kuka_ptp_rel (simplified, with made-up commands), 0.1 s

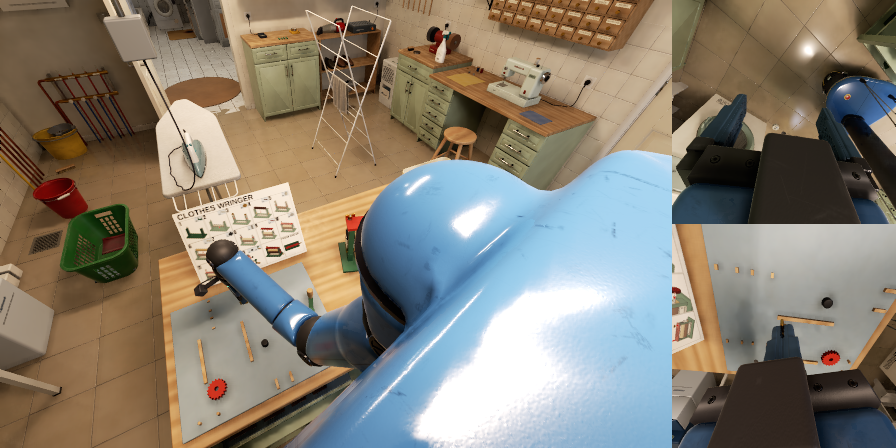R joints 4 19 84 0 -102 96, 549 -242 983, 0 0 -100, -98 17 0, 3. L joints 62 26 71 0 -97 -62, 322 673 974, 0 0 -100, 0 -100 0, 94. Torso joints 841. Base. Head -55 47. Camera 78 -58 1767, 39 -56 -73, -82 -57 0

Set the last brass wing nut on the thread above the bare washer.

R: PTP_REL {A1 -0.20, A2 -0.11, A3 0.28, A4 -0.09, A5 -0.13, A6 0.18}
R: GRIP(0.2)
L: PTP_REL {A1 0.15, A2 0.21, A3 -0.48, A4 0.07, A5 0.21, A6 -0.14}
SET_base({forward -5.2, left -10.0, turn_left -2.36})
